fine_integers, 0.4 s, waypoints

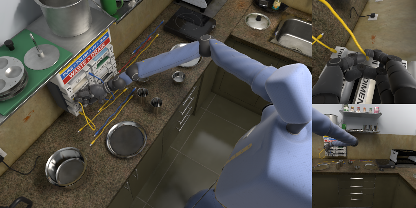R 1022 90 261, 65 65 -38, 29 24 92, 0, tips 0 -6 166, 15 9 172, -15 -26 119. Base. Camera 200 567 1502, 30 -47 -83, -84 -54 0
102241,9002,26092,9254,21251,14424,0,0,-560,16627,1517,890,17165,-1517,-2568,11911,0,0,0

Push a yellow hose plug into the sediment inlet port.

101733,8826,26318,9358,21137,14379,0,0,-56,16724,1517,-956,16297,-1517,-2602,11932,71,10,4
